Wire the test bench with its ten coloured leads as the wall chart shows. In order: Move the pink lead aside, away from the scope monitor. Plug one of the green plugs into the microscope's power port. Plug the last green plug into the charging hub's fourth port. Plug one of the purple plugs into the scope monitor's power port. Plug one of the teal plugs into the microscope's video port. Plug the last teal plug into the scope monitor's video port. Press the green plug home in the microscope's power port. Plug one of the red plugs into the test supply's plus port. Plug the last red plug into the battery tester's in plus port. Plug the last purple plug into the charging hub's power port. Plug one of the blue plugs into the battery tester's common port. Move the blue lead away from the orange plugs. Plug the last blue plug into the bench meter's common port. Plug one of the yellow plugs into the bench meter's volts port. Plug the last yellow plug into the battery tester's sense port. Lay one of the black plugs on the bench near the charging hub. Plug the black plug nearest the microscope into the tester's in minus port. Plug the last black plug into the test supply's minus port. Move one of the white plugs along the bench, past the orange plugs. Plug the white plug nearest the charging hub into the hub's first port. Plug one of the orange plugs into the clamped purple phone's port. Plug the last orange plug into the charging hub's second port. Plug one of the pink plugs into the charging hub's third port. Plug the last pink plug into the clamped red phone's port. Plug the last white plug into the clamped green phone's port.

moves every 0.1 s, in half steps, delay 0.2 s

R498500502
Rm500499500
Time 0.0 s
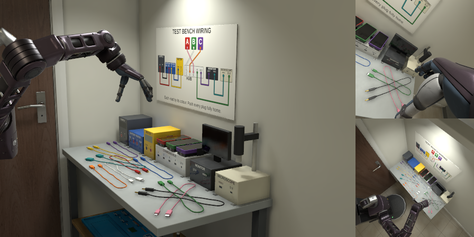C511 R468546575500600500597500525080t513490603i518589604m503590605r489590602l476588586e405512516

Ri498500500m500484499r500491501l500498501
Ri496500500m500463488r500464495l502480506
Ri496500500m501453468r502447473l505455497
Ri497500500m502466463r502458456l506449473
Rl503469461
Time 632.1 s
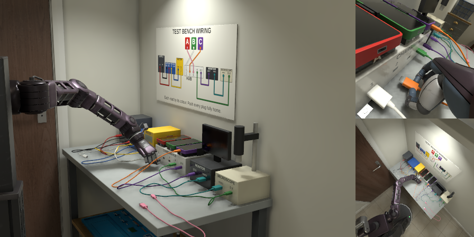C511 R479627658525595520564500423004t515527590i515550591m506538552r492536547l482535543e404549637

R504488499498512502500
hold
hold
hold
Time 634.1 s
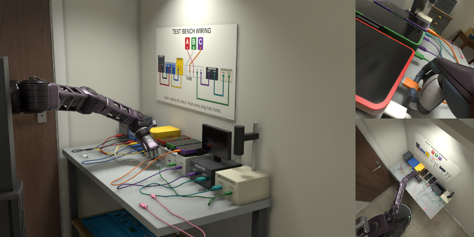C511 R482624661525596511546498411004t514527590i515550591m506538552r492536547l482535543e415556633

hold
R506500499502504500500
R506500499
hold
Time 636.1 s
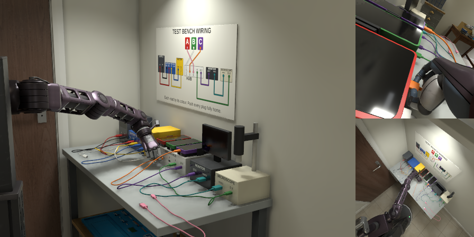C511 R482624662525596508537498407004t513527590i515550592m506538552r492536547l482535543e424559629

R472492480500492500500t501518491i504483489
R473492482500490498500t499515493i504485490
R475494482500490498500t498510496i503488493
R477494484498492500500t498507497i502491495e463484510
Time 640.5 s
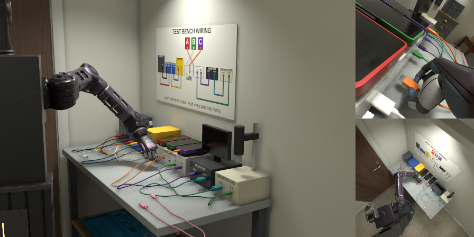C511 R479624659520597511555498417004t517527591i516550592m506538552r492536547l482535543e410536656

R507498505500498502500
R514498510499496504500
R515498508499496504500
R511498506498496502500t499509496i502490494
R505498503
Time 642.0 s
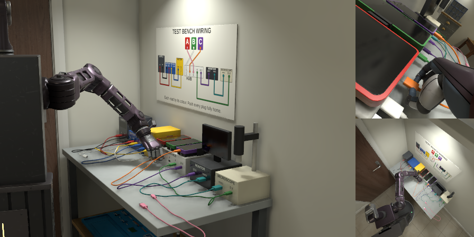C511 R482624661517598510557498418004t515528590i515550591m506538552r492536547l482535543e414536656

R507498505500508500500
hold
hold
hold
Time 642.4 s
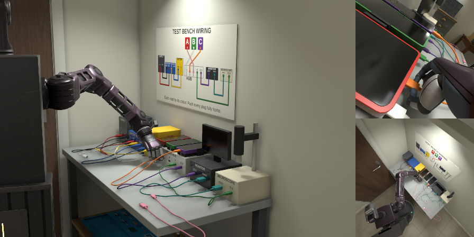C511 R482624661518598509552499415003t513528590i515550591m506538552r492536547l482535543e415537656

hold
R503498506502506500500
R503498508500510500500
R505500505500508500500
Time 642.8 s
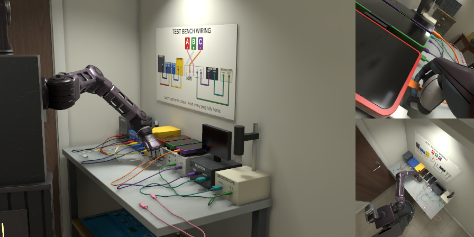C511 R483624661518598509551498414003t513528590i515550591m506538552r492536547l482535543e416538656

R507500503500504500500
R507498505502502500500
R505498507502502498500
R507498505500502498500
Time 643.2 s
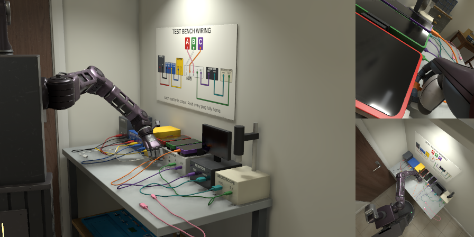C511 R483624662518598508546498411003t512528590i515550591m506538552r492536547l482535543e417538656

R507500505500502500500t507522486i505478483
hold
R505498507
R507498507
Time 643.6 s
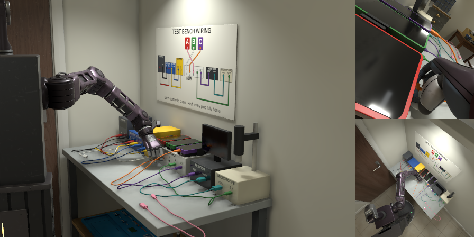C511 R483624662518598507544498410003t512529590i515550591m506538552r492536547l482535543e417539656

R509498505
R509498507
hold
hold
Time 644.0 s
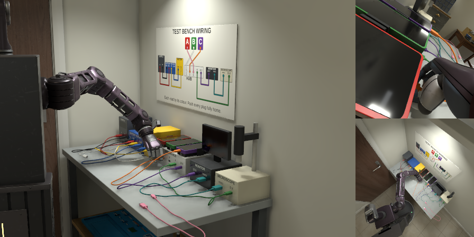C511 R483624662518598507544499410003t512529590i515550591m506538552r492536547l482535543e418539656

R511500506t508522485
hold
R507500507
R507498505
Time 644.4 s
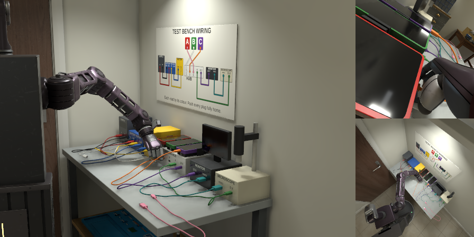C511 R484624662519598508544499410003t513528590i515550591m506538552r492536547l482535543e418539656

R509498503
hold
R509498505
hold
hold
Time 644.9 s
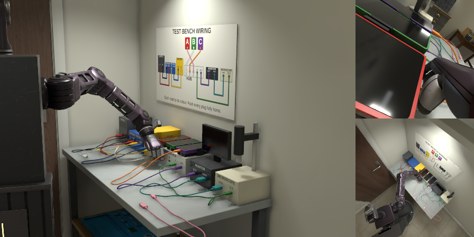C511 R484624662518598507544499410003t513528590i515550591m506538552r492536547l482535543e418539656

R502498502500490500500
R500500500500480500500t506518490i504482489
R500500500500484500500t502507497i501493497
Rt499499500i500501500
Rt499497500i500503500
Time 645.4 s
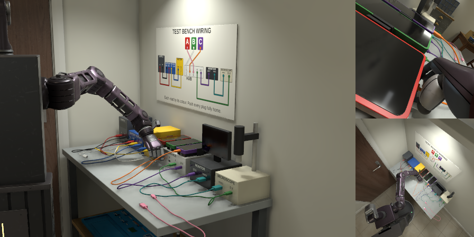C511 R484624662518598509550498413003t514528590i515550591m506538552r492536547l482535543e417538656

Rt499495500i500504500
Rt500494501i499506500m500499504r500499504l500498502
Rt500494501m500498506r500499503l500499502
Rt501495501i500502500m500499507r500498506l500498505
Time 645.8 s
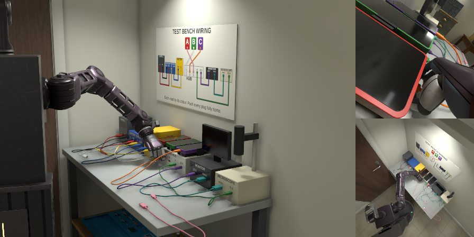C511 R484624663518598509552499415008t513525590i515553592m506538552r492536547l482535543e416538656

R496496499m500500505r500500503l500499503
R494486499t501496500m500500504r500500503
R491474497r500500502l501500501
R483464493500498500500r500499502l501500501
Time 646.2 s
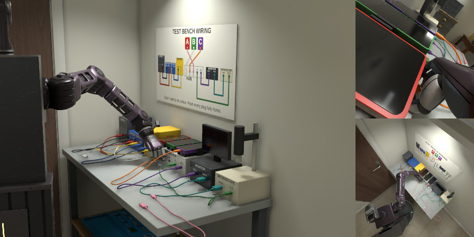C511 R484624662518598509552499415012t514522590i514558592m506536559r492534552l482533547e416538656

R475458484t500501500l501500501
R463450476500496500500t500503500r500500501l500500501
R454444469500494500500l500500502
R448444468500492500500
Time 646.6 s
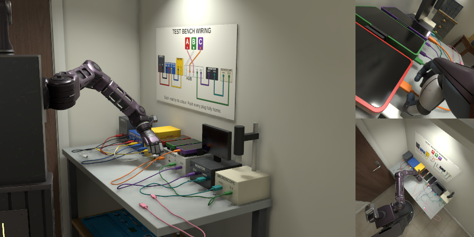C511 R481618661517598509553499415015t514519590i515557592m506536562r492534555l482533548e413531656

R453450471500494500500
R468468481498496500500
hold
hold
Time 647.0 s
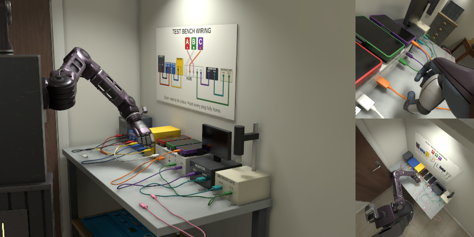C511 R472607655517598511557499418013t514521590i515557592m506536562r492534555l482533550e403519653

hold
hold
B498502500
B491507500
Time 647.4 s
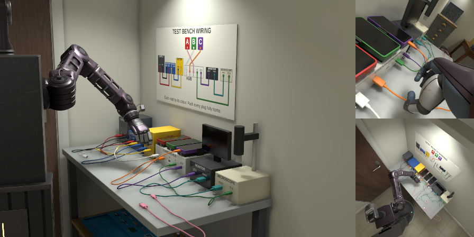C511 R470605654517598510558498418013t514521590i515557592m506536562r492534555l482533550e401517652

B481514500
R497494492 B470522500
B462528500
B455534501
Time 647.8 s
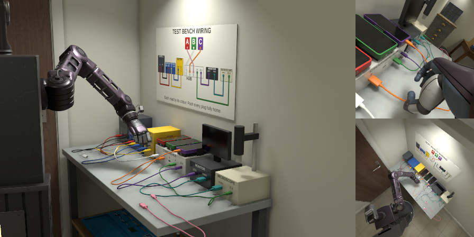C511 R469606652517598509558498418013t514521590i515557592m506536562r492534555l482533550e399517648

B452537501
B449539500
B448539500
B450537500
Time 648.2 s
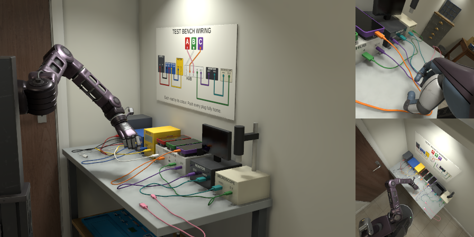C511 R461605632517598510558498418013t514521590i515557592m506536562r492534555l482533550e390517627

B453535500
B461529500
B469523501
B478517501
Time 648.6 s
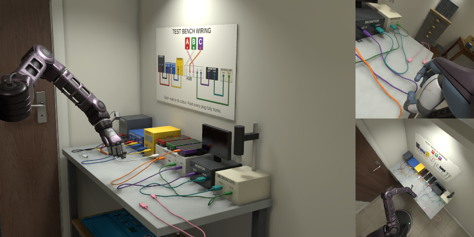C511 R450605604517598510558498418013t514521590i515557592m506536562r492534555l482533550e381517602

B488509500
hold
hold
hold
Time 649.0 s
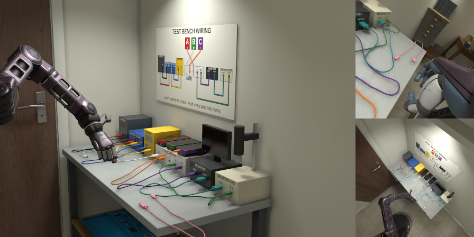C511 R445605592517598510558499419013t514521590i515557592m506536562r492534555l482533550e376517590

hold
hold
hold
hold
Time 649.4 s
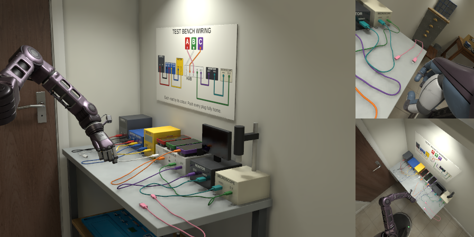C511 R445605593517598510558498418013t514521590i515557592m506536562r492534555l482533550e376517591

hold
R511498482502484500500t500499500i500501500
R525496467502468498500
R533496458502462498500
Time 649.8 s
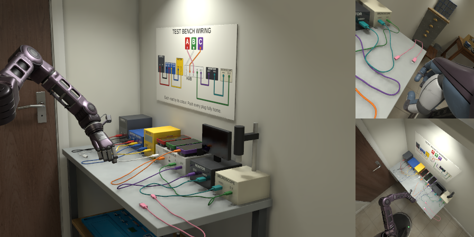C511 R445605593517598510558498418013t514521590i515557592m506536562r492534555l482533550e376517591

R535496458502462498500
R534496460504462497500
R534496460504462497500
R534496460502462500500
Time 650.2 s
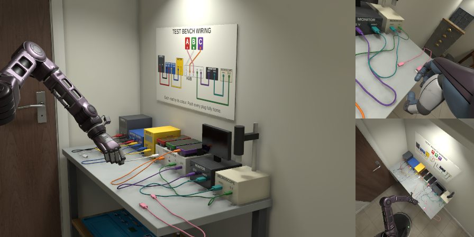C511 R451605587515598514574499432014t514520590i515558592m506536562r492534555l482533550e380514589

R534496460502460500500
R534496460504460497500
R534496460504462497500
R532496460504462499500
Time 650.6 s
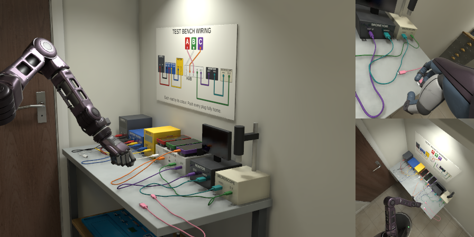C511 R458604579510598519589499455014t514520590i515558592m506536562r492534555l482533550e391511588

R534496460502462500500
R534496460504462499500e581504472
R534496462504462499500e581506466
R534496462504462499500e579510464
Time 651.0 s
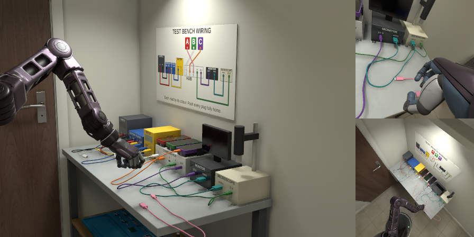C511 R466604570504597524599499485014t514520590i515558592m506536562r492534555l482533550e405512585

R534496462502460500500e575514463
R534496462502460500500e572516459
R534498460502462502500
R534498460504462501500
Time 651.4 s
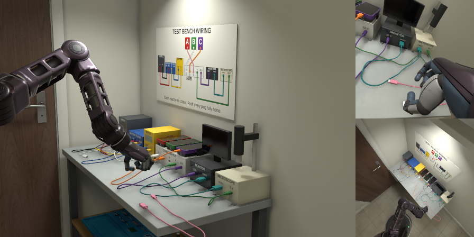C511 R473603563497596526599500513014t514520590i515558592m506536562r492534555l482533550e421513578

R532504460504462501500
R524530461502466500500e566530444
R512560465502474500500e566534436
R498580476502484500500e556546446
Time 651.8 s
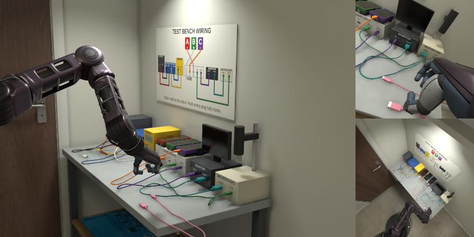C511 R480603555488596526591500540014t514520590i515558592m506536562r492534555l482533550e434518570

R489582486500494500500e542546458
R489552494
hold
R496500501
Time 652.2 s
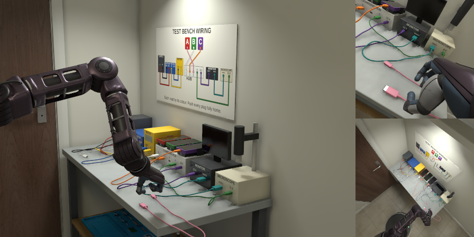C511 R481618549484596525585500552014t514520590i515558592m506536562r492534555l482533550e446526559

hold
hold
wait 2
R498500502
hold
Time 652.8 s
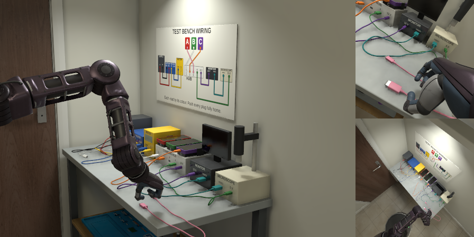C511 R480621549485596525586500552014t514520590i515558592m506536562r492534555l482533550e447528558

hold
hold
R489518516
R479536532
R481542530
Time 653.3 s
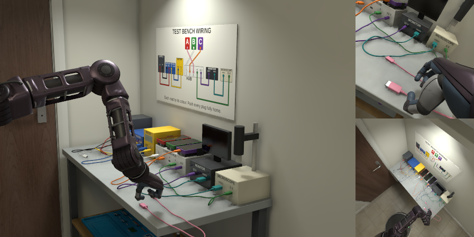C511 R481621549485596525586500552014t514520590i515558592m506536562r492534555l482533550e447528558

R489538516
R495530507
R496522503
R498512500
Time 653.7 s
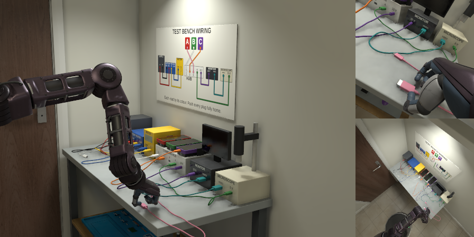C511 R477629554485596525586500552014t514520590i515558592m506536562r492534555l482533550e448530556

hold
Rt500505500i500495500
hold
hold
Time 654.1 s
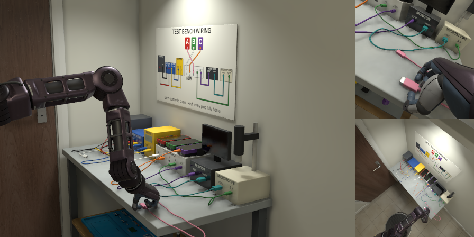C511 R477631555485596525585500552014t515521590i515558591m506536562r492534555l482533550e449532555

Ri500496501
Ri500496501
Rt499498501i500496501
Rt499499500i500500501
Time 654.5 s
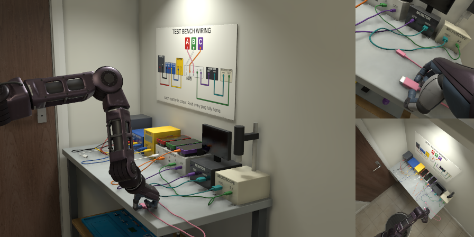C511 R477631554485596525585500552007t515524590i515553591m506536562r492534555l482533550e449532555

Rt500507498i501494497m500500499r500500499l500500499
Rt501515494i503488493m500500498r500500497l500500498
Rt502520490i504483489m500500497l501500498
Rt502518491m500500497l501500498
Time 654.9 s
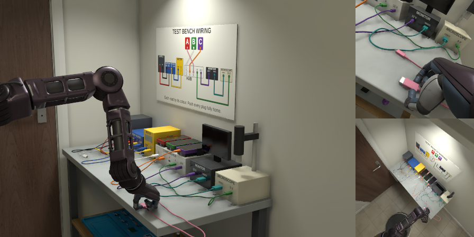C511 R477631555485596525585500552005t515525589i516550591m506536561r492534555l482533550e449532555

Rt503519490i499482488m500500497r500500498l501500498
Rm500500497r500500498l500500498
Rr500500498l500500498
Ri504483489m500500497r500500498l500500498
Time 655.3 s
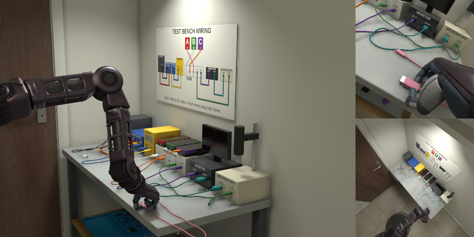C511 R477631554485596525585500552003t515527589i515550591m506536558r492534552l483533547e449532555

hold
R498500500r500500498l500501498
R496488503m500501499r500501498
R493474505
R488456510502502500500t502517491i504484490m500501499l500501499
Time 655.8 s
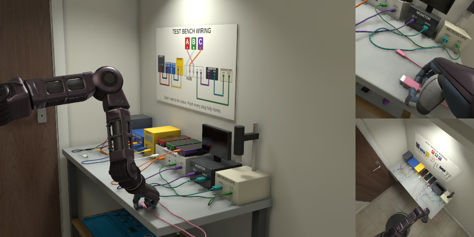C511 R477631554485596525585500552003t516527589i515550591m506536554r492534550l482533545e449532555

R483446519502506500500t501512494i503488494m500501498r499501499
R473444535500518500500t500508497i501492497l500501499
R464448551500528500500t501510495i502490495
R459462556500534500500t501509496i502490495r500501499
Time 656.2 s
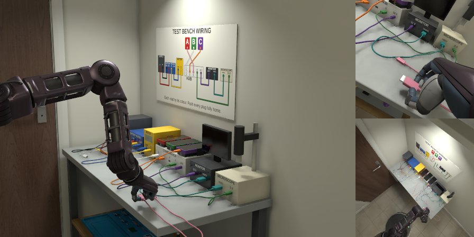C511 R476624557485596526586500550004t516527590i515550591m506538553r492535548l482535543e445526560

R459474556500536500500t501511494i502488493m500500501e445454538
R458480554500536500500t501513493i503487492r500501500
R458478554500536500500t501515492i503485491
R459478556500538500500t502517490i504484489
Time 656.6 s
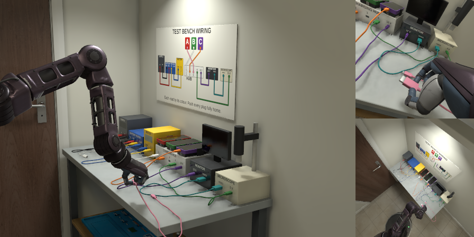C511 R468616567492596528596499529004t515527590i515550592m506538552r491536547l482535542e433516569

R459478558500538500500t502519489i504482488
R459480556500536500500
R459480556500536500500
R458480554500536500500
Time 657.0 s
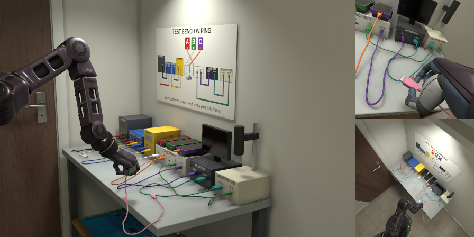C511 R460611579500596530600499503004t515527590i515550591m506538553r491536547l482535542e416510579

R459478556500538500500
R459478556500538500500
R459478556500536502500
R459480556500536502500
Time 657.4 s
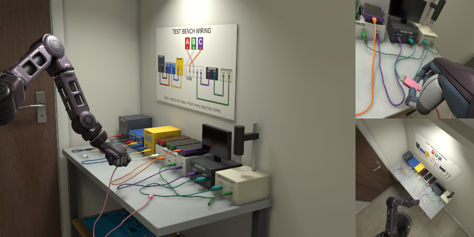C511 R452607590508595529597499476004t515527590i515549591m506538553r491536547l482535542e393509587

R462480553500534500500
R473488533498522500500
hold
hold
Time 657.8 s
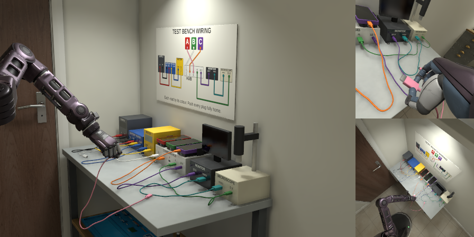C511 R445604601513595527589500455004t515527590i515549591m506538553r491536547l482535542e368517589

R501498496t501514492i503486491
Rt501509496i502490495m500500499r500500499
Rt501507497i502492496
hold
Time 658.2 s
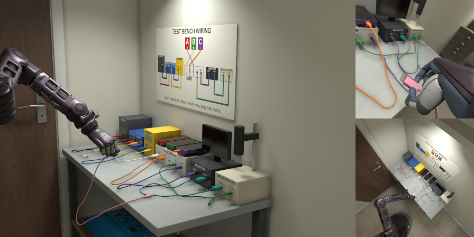C511 R443603603515596525586500449004t515527590i515549591m506538553r491536547l482535542e365519589

B504497500
B512489500
B522479500
B531471500
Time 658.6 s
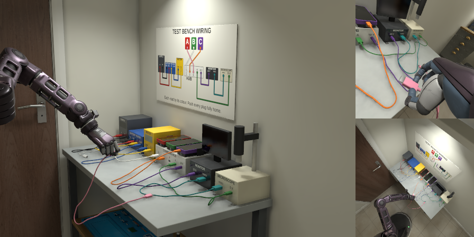C511 R443602603515596525586500449005t515526590i517549591m506538552r492536546l482535542e365519590

B539464501
B543460501
B545459500
B544460500
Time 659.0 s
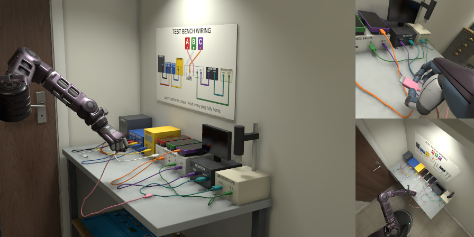C511 R451602619515596525586500449005t515526590i517549591m506538552r492536546l482535542e373519605

B540463500
B533469501
B525477501
B515487500
